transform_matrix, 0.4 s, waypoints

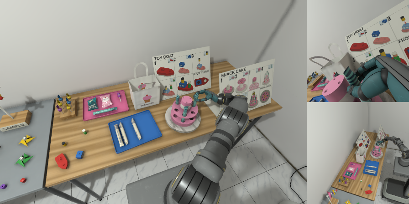R 473 -282 166, 9 96 -25, 99 -10 -2, 16, tips 13 24 104, 18 52 105, 3 53 105. Base. Camera 14 132 774, 63 -22 -75, -33 -94 0
matrix: 0.041 0.995 0.094 0.473 0.244 -0.101 0.965 -0.282 0.969 -0.016 -0.246 0.166; gripper: 0.016; thumb: 0.013 0.024 0.104; index: 0.018 0.052 0.105; middle: 0.003 0.053 0.105
base: 0.000 0.000 0.000

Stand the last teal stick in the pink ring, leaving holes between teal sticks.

matrix: 0.042 0.995 0.095 0.473 0.244 -0.102 0.965 -0.282 0.969 -0.017 -0.247 0.145; gripper: 0.010; thumb: 0.013 0.028 0.103; index: 0.018 0.050 0.105; middle: 0.003 0.052 0.105
